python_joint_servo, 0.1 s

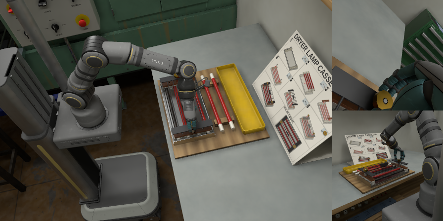R joints 18 28 13 92 -47 70 112, 490 -165 98, 0 0 -100, -14 -99 0, 24, tips 13 21 104, 20 57 106, 5 59 105. Torso joints 522. Base. Camera 460 -816 1009, -6 63 -78, 99 -8 -13
arm.servo_j([0.321, 0.486, 0.235, 1.610, -0.812, 1.222, 1.960])
arm.gripper.move(0.024)
arm.move_thumb(0.013, 0.021, 0.104)
arm.move_index(0.020, 0.057, 0.106)
arm.move_middle(0.005, 0.059, 0.105)
torso.move(0.522)
base.move(0.000, 0.000, 0.000)

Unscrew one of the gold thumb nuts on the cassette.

arm.servo_j([0.467, 0.267, 0.282, 1.919, -0.898, 0.706, 1.462])
arm.gripper.move(0.007)
arm.move_thumb(0.014, 0.034, 0.101)
arm.move_index(0.019, 0.049, 0.104)
arm.move_middle(0.005, 0.052, 0.103)
